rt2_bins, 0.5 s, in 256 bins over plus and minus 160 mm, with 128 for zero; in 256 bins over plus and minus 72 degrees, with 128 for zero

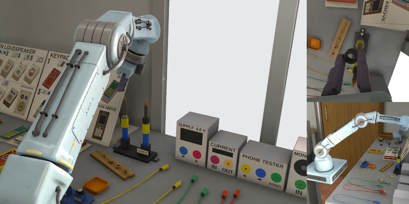R 665 238 242, -13 33 -93, 94 35 0, 22. Camera -170 -381 568, 80 48 -35, 52 -85 2

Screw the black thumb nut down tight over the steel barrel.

0 133 124 124 128 128 130 212
